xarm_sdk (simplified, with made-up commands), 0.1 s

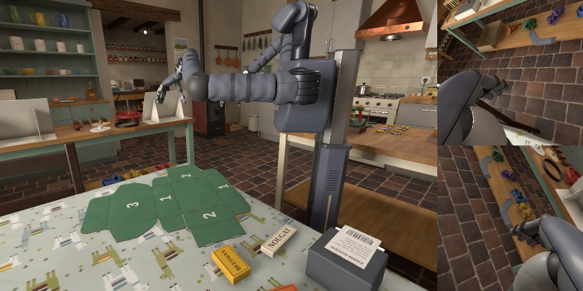R 386 -475 241, 0 0 -100, 100 0 0, 96, tips 15 -12 123, 21 106 124, 4 106 125, -13 107 122, -28 104 102. L 611 -29 316, 0 0 -100, -100 0 0, 96, tips 15 12 123, 21 -106 124, 4 -106 125, -13 -107 122, -28 -104 102. Base. Camera 208 987 433, 17 -94 -30, -98 -17 -1
right.set_servo_cartesian([385.6, -474.5, 241.2, -180.0, -0.1, 90.0])
right.set_gripper_position(850)
right.move_thumb(14.9, -12.0, 123.1)
right.move_index(21.1, 105.6, 124.2)
right.move_middle(3.9, 106.3, 125.3)
right.move_ring(-12.6, 106.7, 121.6)
right.move_little(-28.2, 104.4, 102.2)
left.set_servo_cartesian([611.1, -28.7, 316.3, 180.0, 0.1, -89.9])
left.set_gripper_position(850)
left.move_thumb(15.1, 12.0, 123.1)
left.move_index(21.1, -105.7, 124.2)
left.move_middle(4.0, -106.2, 125.3)
left.move_ring(-12.5, -106.9, 121.6)
left.move_little(-28.1, -104.4, 102.2)
base.move(0.0, 0.0, 0.0)

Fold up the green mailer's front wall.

right.set_servo_cartesian([385.4, -473.8, 241.0, -180.0, 0.0, 90.0])
left.set_servo_cartesian([610.0, -28.3, 316.5, 180.0, 0.0, -89.9])
base.move(0.1, 0.0, 7.0)
